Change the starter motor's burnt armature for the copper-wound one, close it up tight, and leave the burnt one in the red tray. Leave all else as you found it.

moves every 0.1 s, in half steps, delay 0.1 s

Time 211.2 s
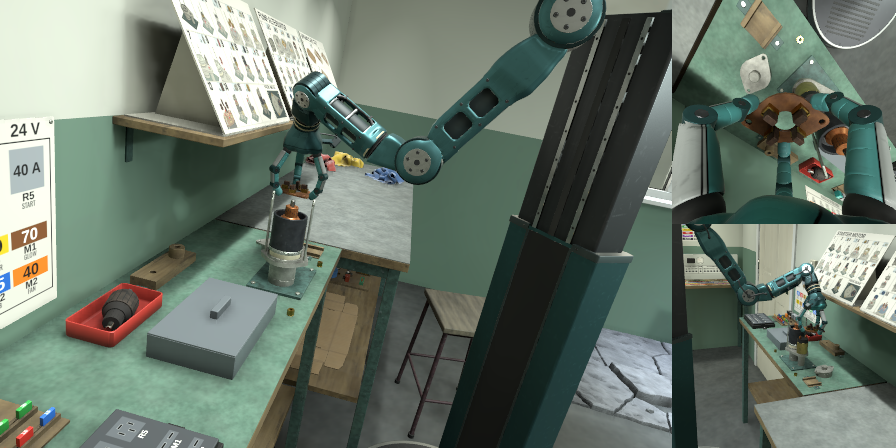C517 R483561510500600501514501401070t500459652i538522652m460523652e544528474

R488464456498470499500i477491493
R492468457497470501500i477491493
R496474459499470502500i476491494m524487493
R502482460500470500500i476491494m524487493
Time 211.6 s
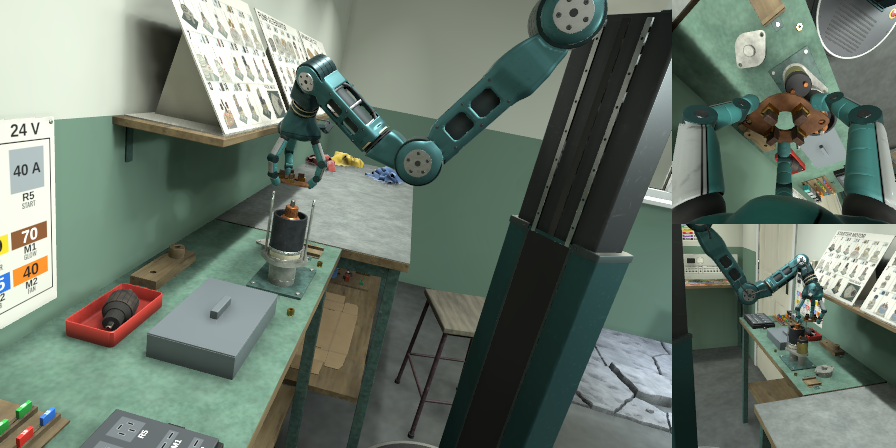C517 R481553501499600500536500407070t500459652i537522652m460523652e544528471

R505488463500470500500i476492494m524487493
R507496464498470499500i476492493m525487492
R509504465498470499500i476492493
R510508467500470500500i476492493
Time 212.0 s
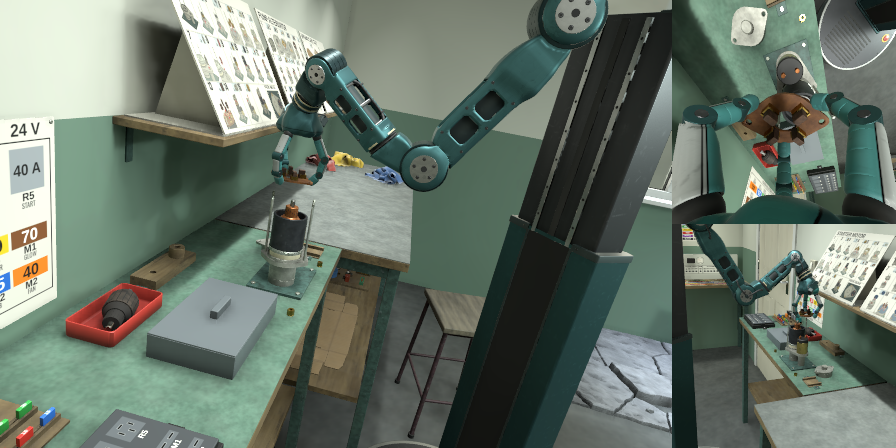C517 R482551493500600500554500416070t500459652i537522652m460523652e546529469

R509512469500470500500i476492493m524487493
R509512473500474500500i476492493m524487493
R508512477500478500500i476492493m524487493
R505508483497484501500i476492493m525487493
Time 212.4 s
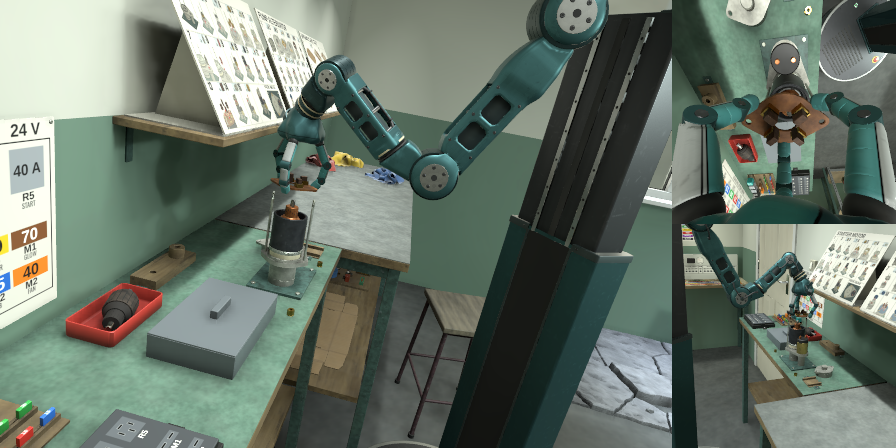C517 R484554486500600501572501431070t500459652i537522652m460523652e552533466

R505508489497490501500i476492494m525487493
R502504494500494500500i476493493m524487493
Ri476493493m524487493
Ri476493494m524487493
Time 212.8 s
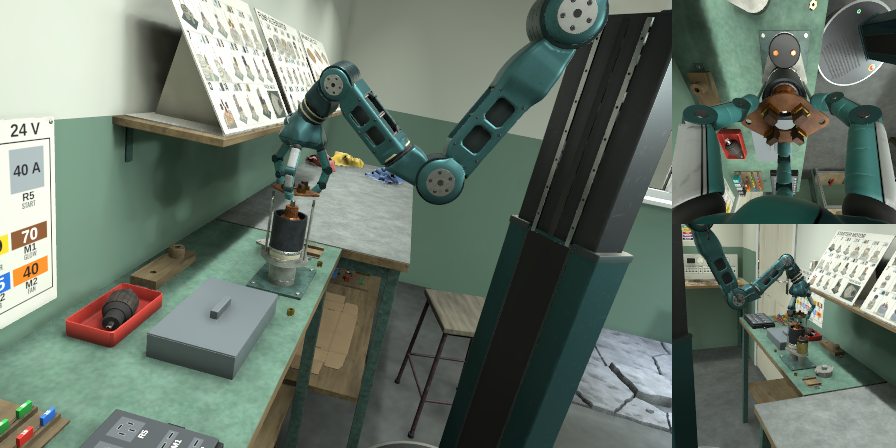C517 R484555484500600500577500436070t500459652i537522652m460523652e553533466

Ri476493494m525487493
Ri476493494m525487493
R500500500i476493494m524487493
R500504500i476493494m524487493
R499508502498502499500t500515497i476493494m524487493
R501510503i476493494m525487493
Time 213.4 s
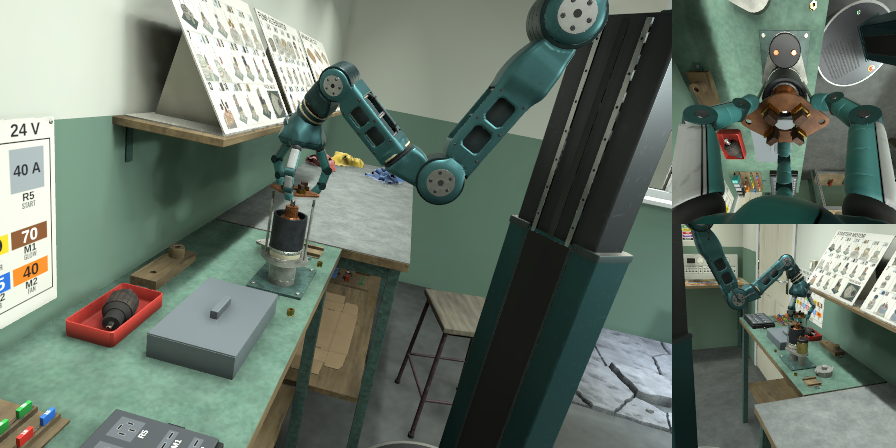C517 R484556484500600500577500436070t500459652i537522652m460523652e553533466

R498514504499502502500i476493494m525487493
R499518502i476493494m525487493
R502522501i476494494m524487493
R500526500i476494494m525487493
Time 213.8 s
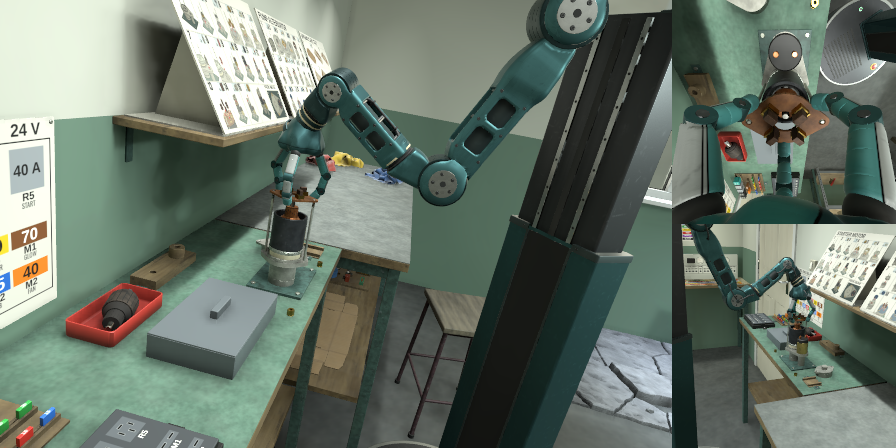C517 R484560485499600499576500435070t500459652i537522652m460523652e555534466

R500524500i476494494m525487493
R500522500i476494494m525487493
R500520500i476494494m525487493
R500518500i476494494m525487493
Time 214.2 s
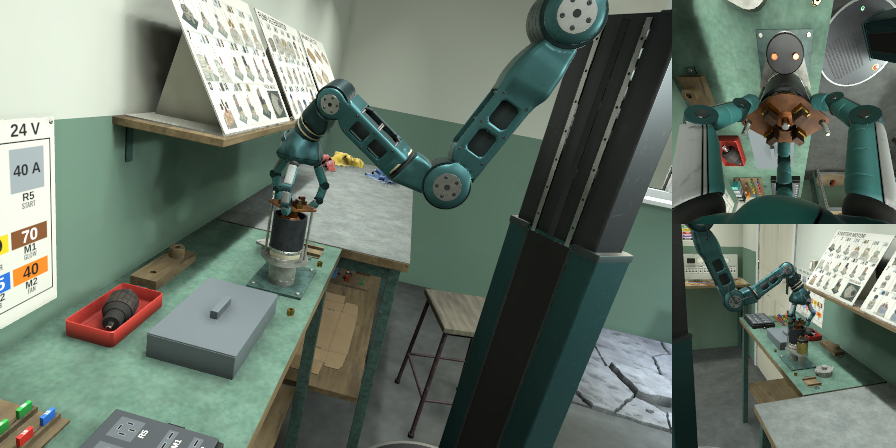C517 R484564485499600499576500435070t500459652i537522652m460523652e557535466

R500516500i476494494m525487493
R500514500i476494494m525487493
R500512500i476494494m525487493
R500508500i476494494m525487493
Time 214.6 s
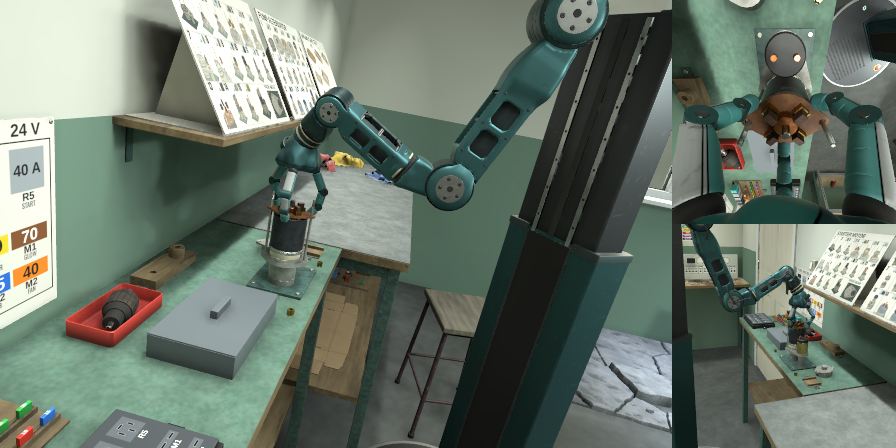C517 R484568485499600499576500435070t500459652i537522652m460523652e559536465

R500506500i476495494m525487493
Ri476495494m525487493
Rt499514496i476495494m525487493
Ri476495494m525487493
Ri476495494m525487493
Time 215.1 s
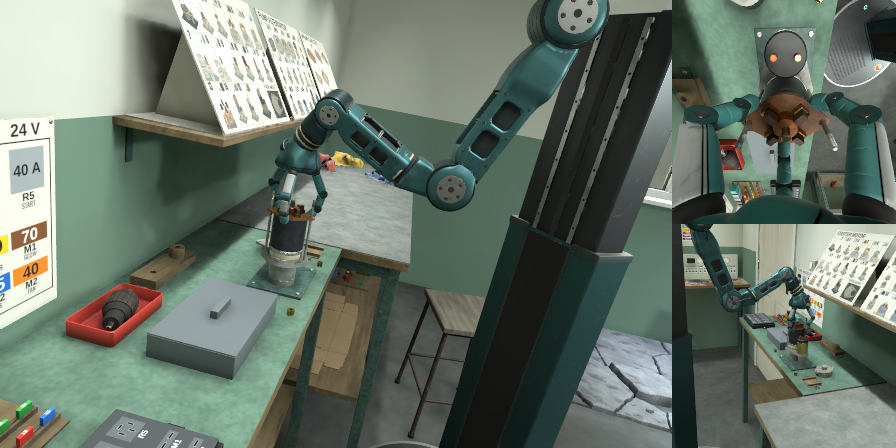C517 R484569484499600499576500435070t500459652i537522652m460523652e559536465

Rt500507499i488497498m513493498
Rt500500501i499500500m500500501
Rt500499500i501500500m499500500
Rt500499500i501501500m499501500
Rt500498499i502501500m499501499
Rt500497500i502501500m499501500
Rt500491500i507504500m494504500
Ri506503500
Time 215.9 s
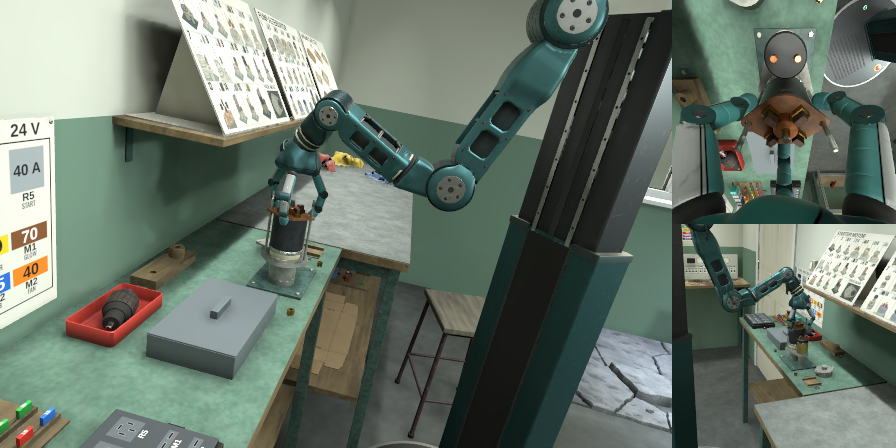C517 R484569485499600499576500435077t500455652i540523652m457525652e559536465

Rt500494500m497502500
Rm501500500
R500494500
R500482500
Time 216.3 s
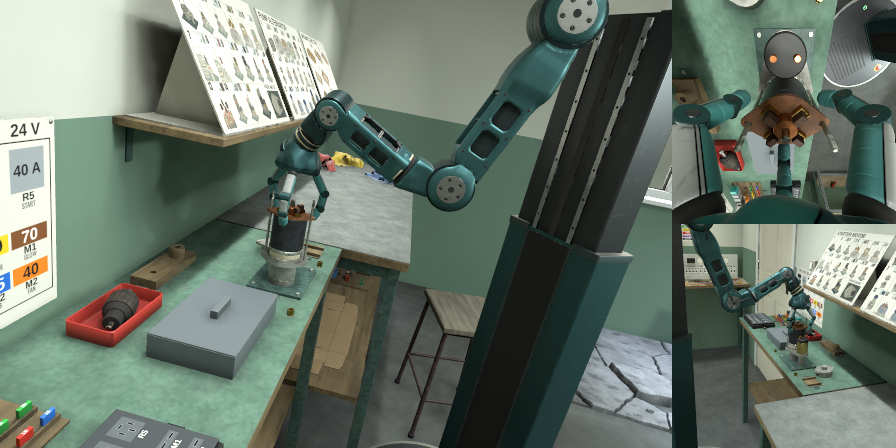C517 R484569485499600499576500435089t500448652i545526652m453527653e559536465

R500464500
R500448500
R500446500
R500460500
